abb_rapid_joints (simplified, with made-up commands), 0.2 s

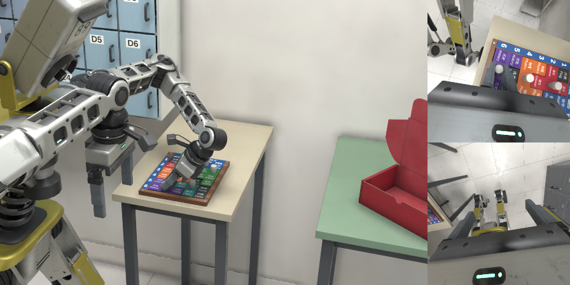R joints 130 48 -94 121 -53 98 -105, 303 -158 1110, 0 0 -100, 0 -100 0, 110. L joints 78 77 -104 114 103 -98 42, 215 337 836, -64 -5 -77, -8 100 0, 16. Torso joints 378. Base. Camera 747 -1018 1709, -25 86 -45, 96 29 2
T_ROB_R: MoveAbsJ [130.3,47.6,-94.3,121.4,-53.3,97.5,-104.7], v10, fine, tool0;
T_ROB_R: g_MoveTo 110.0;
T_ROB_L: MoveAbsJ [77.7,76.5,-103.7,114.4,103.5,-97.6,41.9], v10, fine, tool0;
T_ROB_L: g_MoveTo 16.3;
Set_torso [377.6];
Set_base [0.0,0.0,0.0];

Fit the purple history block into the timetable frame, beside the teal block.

T_ROB_L: MoveAbsJ [77.6,76.5,-103.7,114.3,103.5,-97.6,41.9], v10, fine, tool0;
T_ROB_L: g_MoveTo 31.3;
